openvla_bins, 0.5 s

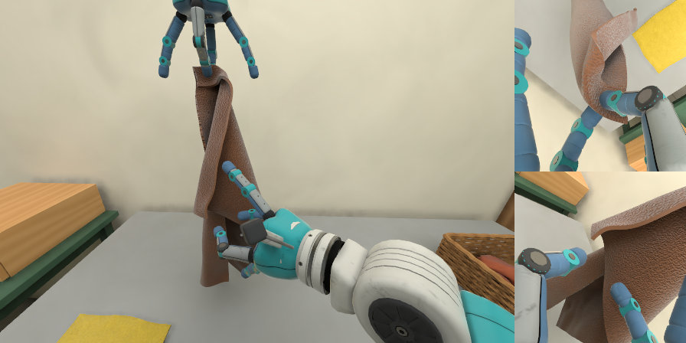R -38 83 292, -76 -9 64, 64 -29 71, 34, tips 0 -25 123, 95 0 110, 0 23 122, -94 0 111. L -82 -168 309, -1 93 37, 0 37 -93, 0, tips 0 9 120, 76 0 122, 0 -5 118, -76 0 122. Base. Head 3 22. Camera 529, 0 -93 -37

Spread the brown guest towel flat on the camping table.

114 109 123 120 135 121 46 128 133 127 127 128 129 128 124 127 129 128 129 128 128 128 128 128 128 0 128 128 128 128 128 128 128 128 128 128 128 128 128 128 128 128 128
